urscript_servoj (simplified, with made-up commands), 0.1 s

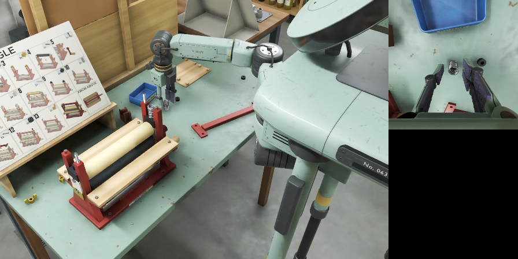R joints 58 94 -89 88 -86 91 30, 774 -139 44, 0 0 -100, 0 -100 0, 42. Torso joints 618. Base. Camera -56 650 928, 48 -56 -67, -76 -65 0
servoj([1.0189, 1.6422, -1.5595, 1.5385, -1.5001, 1.5848, 0.5156])
rq_move(166)
set_torso([0.618])
set_base([0.000, 0.000, 0.0000])

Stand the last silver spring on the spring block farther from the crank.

servoj([1.0212, 1.6394, -1.5618, 1.5419, -1.5036, 1.5806, 0.5165])
